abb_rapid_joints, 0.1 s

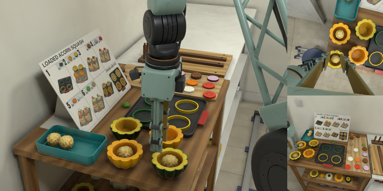R joints 71 32 141 6 7 -55, 197 -464 127, 2 -1 -100, -35 -94 1, 44. Torso joints 228. Base. Camera 299 347 713, -6 -88 -48, -100 7 0
MoveAbsJ [70.6,31.8,140.5,5.6,6.7,-55.5], vmax, fine, tool0;
g_MoveTo 44.1;
Set_torso [228.4];
Set_base [0.0,0.0,0.0];

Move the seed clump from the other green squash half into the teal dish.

MoveAbsJ [73.1,33.2,141.7,-1.0,5.0,-51.4], vmax, fine, tool0;
Set_base [-0.2,-0.1,0.0];
